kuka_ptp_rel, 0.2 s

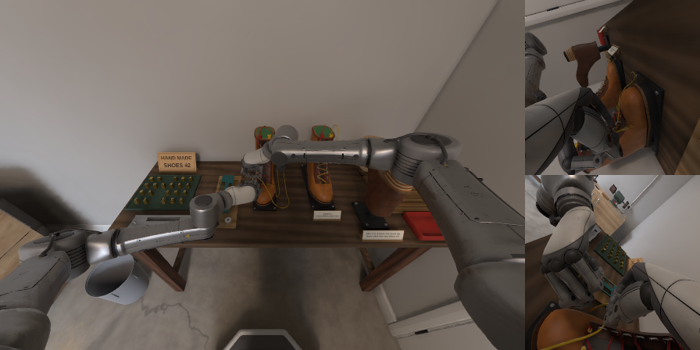R joints 78 38 -80 97 81 -38 -12, 674 42 121, 20 4 -98, 10 99 6, 0, tips 18 44 123, 19 56 125, 7 48 67, -12 47 60. L joints 39 47 -69 112 -27 -29 10, 636 52 111, 94 -6 -34, 5 100 -6, 5, tips 17 -36 122, 18 -66 124, 7 -47 80, -11 -43 71. Torso joints 671. Base. Head 0 42. Camera 140 1 616, 74 0 -67, 0 -100 0

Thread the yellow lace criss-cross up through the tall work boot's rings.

R: PTP_REL {A1 1.09, A2 -0.91, A3 0.16, A4 -1.84, A5 4.55, A6 -2.29, A7 -5.71}
L: PTP_REL {A1 1.78, A2 0.18, A3 -2.05, A4 -0.16, A5 0.10, A6 -0.43, A7 -2.09}
L: GRIP(4.5)
